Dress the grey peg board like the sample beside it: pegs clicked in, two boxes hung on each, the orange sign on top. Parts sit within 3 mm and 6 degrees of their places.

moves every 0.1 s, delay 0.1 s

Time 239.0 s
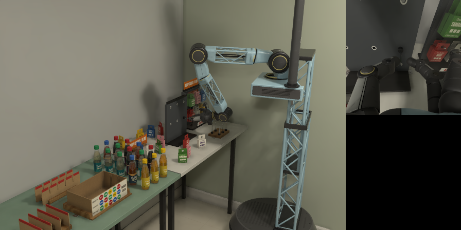C519 R535743950425532558560496580016t500480676i530615665m500519678r470617664e539615901

R515503504492496484500t500499500i500509492r500508493
R514503504492496484500i500510491r500509492e507465509
R514503505491496483500r500505496e509464508
R514504505491497483500i500505496r500505496e510463511
R515504505491497483500i500505496e512463514
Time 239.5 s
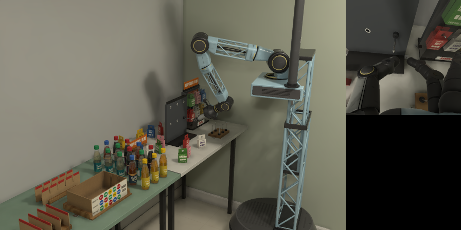C519 R543746952435560546552492585017t500479676i530621660m500519678r470622659e543597907

R514504505492496483500
R514503504492496483500i500501499
R513503504492496483500i500501499
R513504504492496483500
R513504505493497483500i500502498
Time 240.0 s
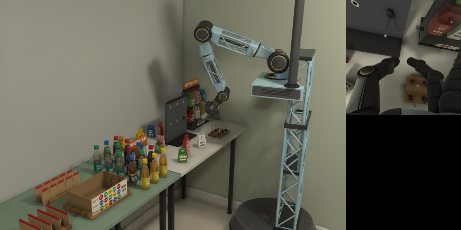C519 R551749954454583532544490589017t500479676i530623659m500519678r470623658e550581915

R513504505494497482500e512478509
R513504504494496482500e511481510
R512505504494496482500
R512505505494496482500i500503497
R512505505494496482500
